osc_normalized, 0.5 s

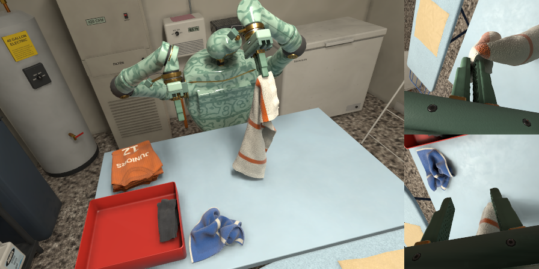R 540 -242 1116, 35 1 -94, -94 -3 -35, 50. L 595 42 1240, 63 1 -78, -77 -16 -62, 6. Base. Camera 1304 -243 1584, -80 7 -60, 18 98 -12

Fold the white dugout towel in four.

[0.000, 0.000, 0.000, 0.000, 0.000, 0.000, 0.10, 0.000, 0.000, 0.000, 0.000, 0.000, 0.000, 0.87, 0.000, 0.000, 0.000]
